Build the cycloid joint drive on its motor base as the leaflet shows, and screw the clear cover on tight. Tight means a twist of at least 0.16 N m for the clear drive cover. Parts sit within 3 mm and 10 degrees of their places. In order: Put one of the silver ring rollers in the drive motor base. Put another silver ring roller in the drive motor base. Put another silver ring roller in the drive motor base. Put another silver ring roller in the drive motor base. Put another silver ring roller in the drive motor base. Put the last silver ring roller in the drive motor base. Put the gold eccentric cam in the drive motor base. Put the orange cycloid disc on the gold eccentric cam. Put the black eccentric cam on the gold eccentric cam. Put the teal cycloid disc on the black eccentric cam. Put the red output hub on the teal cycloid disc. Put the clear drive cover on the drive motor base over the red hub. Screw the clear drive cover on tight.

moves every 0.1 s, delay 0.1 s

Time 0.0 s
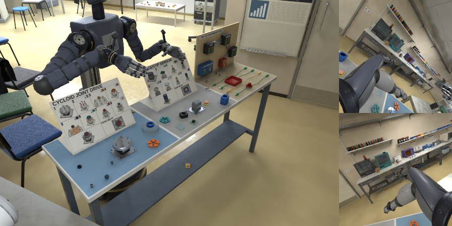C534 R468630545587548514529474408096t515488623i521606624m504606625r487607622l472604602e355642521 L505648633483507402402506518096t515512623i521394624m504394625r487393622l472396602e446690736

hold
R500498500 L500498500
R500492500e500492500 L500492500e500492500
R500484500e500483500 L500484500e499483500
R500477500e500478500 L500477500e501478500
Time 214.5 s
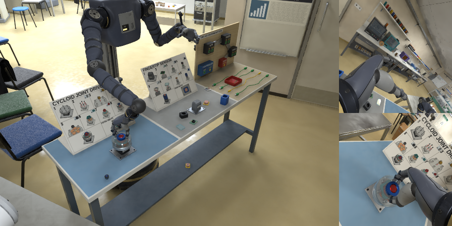C534 R438713517500600500406500533042t515517624i524575626m506574626r490542556l478541551e407638558 L528623645471507405405506530096t515512623i521394624m504394625r487393622l472396602e481665755

R499498499500483500500t500498500i500502500m500502500
R499498499500465500500t500497500i500503500m500503500
R500499501500454500500t500496500i500504500m500504500
R500500501500450500500t500494500i500506500m500507500r500499503l500500501e463492493
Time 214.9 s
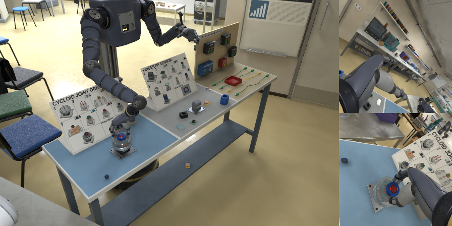C534 R437712516500600500400500498047t514515624i524577626m506577626r490542557l478541552e402638557 L528623644471507405405506530096t515512623i521394624m504394625r487393622l472396602e481665755

R499500501500449500500t500496500r500499504l501497503
R499500501500449500500l500499503
R500500500500449499500
R500500500500449499500t501500500r500500502l500500502e462479495
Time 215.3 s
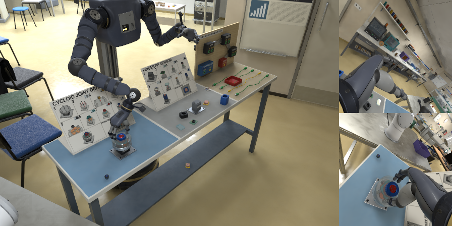C534 R437712516499600500431499427057t514510624i524582626m506583626r490540561l478540555e385634554 L528623645471507405405506530096t515512623i521394624m504394625r487393622l472396602e481665755

R500500500500449500500m501500500
R500500500500450500500r500500502
R500500500500452499500r500500502l500500502
R500499500500456499500t500504500i500497500m500496500r500500503l501500503
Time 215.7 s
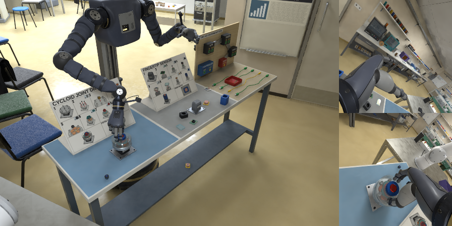C534 R437712517499600500502500400058t515510624i524583626m507583626r490540563l478539556e369625553 L528623645471507405405506530096t515512623i521394624m504394625r487393622l472396602e481665755

R500500499500472499500t500512500i500489500m500488500
R500502498500493499500t500512500i500488500m500487500
R500502498500517499500t500510500i500495500m500494500e510505498
R500502500501536500500t500501499i499499499m500499498
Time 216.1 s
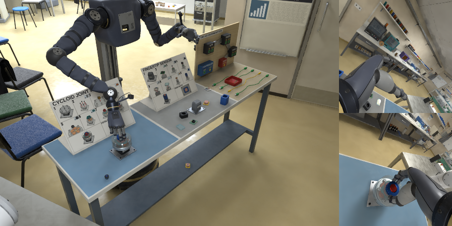C534 R437712516500600500531500405043t515518625i524575626m507575626r490540566l479539559e362620553 L528623644471507405405506530096t515512623i521394624m504394625r487393622l472396602e481665755

R500502501501546500500t501507499i499498499m499497498r500500498l500500498
R500502500500551500500t502512498i499494499m499494498r500500497
R500501500500553500500t502512498l500500497
R500501500500554501500t502514498i499491499m500492499r500500497e540521503
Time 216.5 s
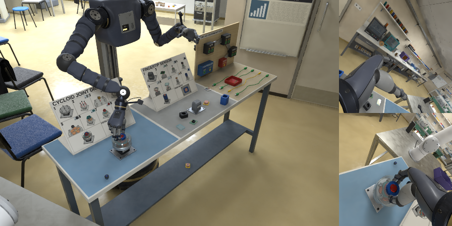C534 R437713516501600500464500407042t514518624i524575625m506575625r491540563l479539557e373627553 L528623645471507405405506530096t515512623i521394624m504394625r487393622l472396602e481665755

R500501500500554501500t502515498r500500497l501501498
R500501500501553501500t502515497m500493498l501501498
R500501500501553500500i499493499r499500497l500501498
R500501500500553500500e540508506
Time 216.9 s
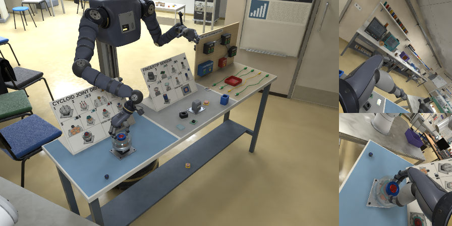C534 R437713516501600500404501471041t514518624i524574625m506574625r490540560l479540554e394637556 L528623645471507405405506530096t515512623i521394624m504394625r487393622l472396602e481665755

R500501500500550501500r500501497l500500498
R500500500501544501500
R500500500501528500500r500501498l500501498
R499500500500510500500
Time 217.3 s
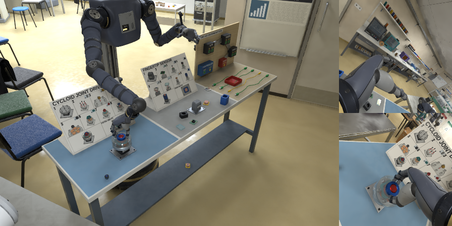C534 R438713517500600500404500530041t514518624i524574625m506574625r490541557l479541552e405638558 L528623645471507405405505530096t515512623i521394624m504394625r487393622l472396602e481665755

R499500500
Rr500501499
Rt502512498i499494499m500495499
R500499500t501505500i500498500m500498500
R499498500500498500500t500499500i500501500m500501500r500499500
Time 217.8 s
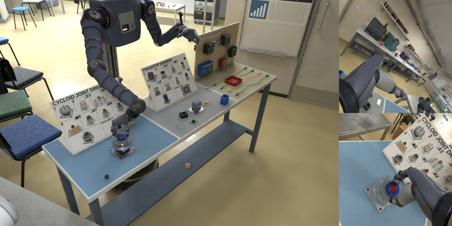C534 R438713517500600500406500533042t515518624i524575626m506574625r490542556l478542551e407638558 L528623645471507405405506530096t515512623i521394624m504394625r487393622l472396602e481665755

R499498499500483500500t500498500i500502500m500502500
R500499499500465500500t500497500i500503500m500503500
R500499501500454500500t500497500i500504500m500504500e467496493
R499500501500450500500t500495500i500506500m500507500r500499504l500500502
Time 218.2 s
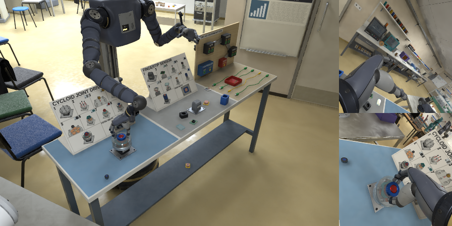C534 R438712516500600500400500498047t515515624i524577626m506577625r490541556l478542551e402638557 L528623644471507405405506530096t515512623i521394624m504394625r487393622l472396602e481665755

R499500501500449500500l500499503
R500500500500449499500t500498500r500499507
R500500500500449499500l501498505e462481494
R500500500500449500500r500500504
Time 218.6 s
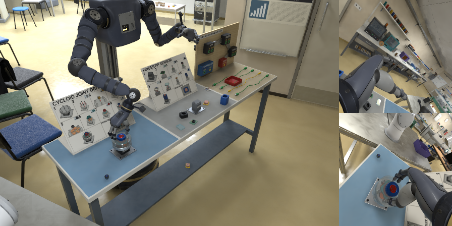C534 R437712516500600500431500427057t515511624i524582626m506583625r490540562l478541554e385634554 L528623644471507405405506530096t515512623i521394624m504394625r487393622l472396602e481665755

R500500500500449500500l500499504
R500500500500449499500r500500502l500500502
R500499500500452499500
R500499500500457499500t500504500i500497500m501497500
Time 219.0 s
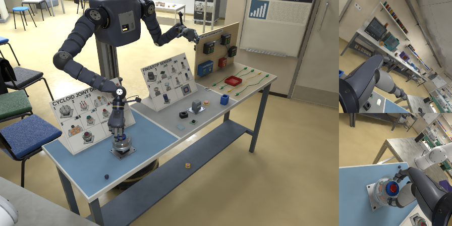C534 R437712517499600500503500400057t515511624i524582626m506583625r490540565l478539559e369625553 L528623645471507405405506530096t515512623i521394624m504394625r487393622l472396602e481665755

R500501499500473499500t500512500i500488500m501488500
R500502498500492499500t500512500m500488500
R501501498500516499500t501500500i499500500m500500499e509504498
R501501500500536499500t501502499i499500499m500501499r500501499
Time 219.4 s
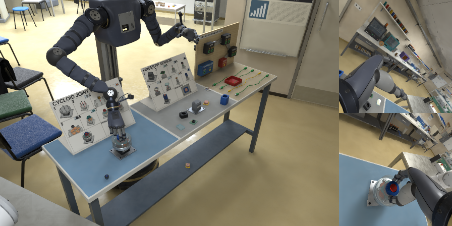C534 R437713516499600500532500405043t514518625i525576626m506575626r490540566l479539559e362620554 L528623644471507405405506530096t515512623i521394624m504394625r487393622l472396602e481665755

R501501500500547500500t502509498i499498499m500499498r500500497l500500497
R500501500500552500500t501512498i499495499m500496499l501500497
R501500499500553500500r500500497e538522501
R501500499500553500500t502513498i499491499m500493499r500500497l501501498
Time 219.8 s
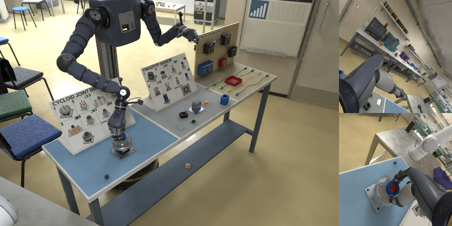C534 R437713517501600500454500411042t514519624i524577625m507576624r491540563l479539556e377630553 L528623645471507405405506530096t515512623i521394624m504394625r487393622l472396602e481665755

R500500499500553501500l500500498
R500500499501554501500t503514498r500500497l500500498
R500500499501554500500r500500497l500500498e541511506
R500500499500553500500i499493499l500501498
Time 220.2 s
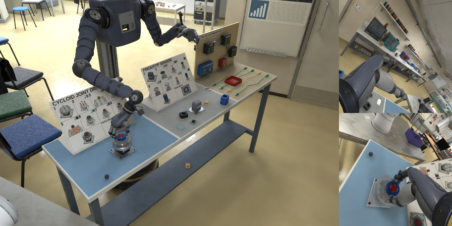C534 R437713517501600500408501461042t514518624i524575625m507575625r491540560l479540554e390636555 L528623645471507405405506530096t515512623i521394624m504394625r487393622l472396602e481665755

R500500499500550501500r499501498l500501498
R500500499500546501500
R499500500500530501500
Rt505515498r500501499l500501499
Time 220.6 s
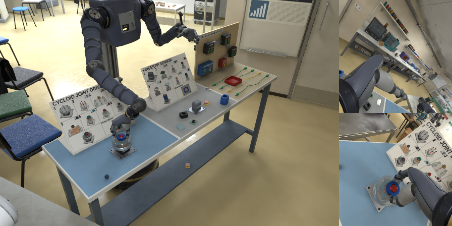C534 R438713517500600500405500531042t513519624i523575625m506575625r490541558l479541552e407638559 L528623645471507405405505530096t515512623i521394624m504394625r487393622l472396602e481665755

R499500500500503500500
hold
Rt504512498i500494499m500496499r500501499
R499499499t501505500i500498500m500499500
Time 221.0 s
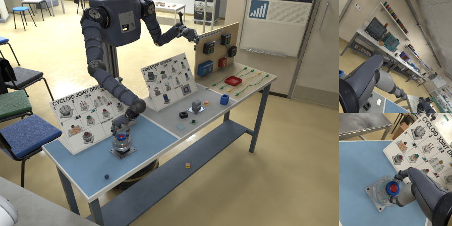C534 R438713517500600500405500533042t514518624i524575625m506575625r490542557l478542551e407638559 L528623645471507405405506530096t515512623i521394624m504394625r487393622l472396602e481665755

R499497499500499500500t499499500i500501500m500501500r500499500
R499497499500484500500t499498500i500502500m500502500r500499501
R499498499500465500500t500497500i500503500m500503500
R499499501500454500500t500496500i500504500m500504500e467496492
R499500501500451500500t501494500i500505500m500506500r500500502l501498502
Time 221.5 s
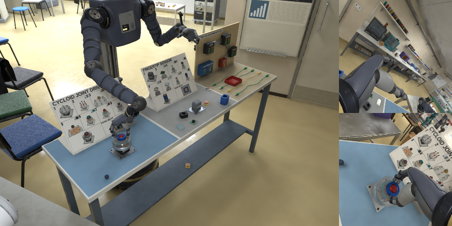C534 R438712516500600500400500506046t513516624i524578625m506577625r490541557l478542551e401639558 L528623644471507405405506530096t515512623i521394624m504394625r487393622l472396602e481665755

R499501501500450500500t501496500m500504500r500499506l500499503
R500500501500449500500l500498506
R500500501500449500500m500501500r500500503e462481494
R500500500500449500500r500500502l500500503
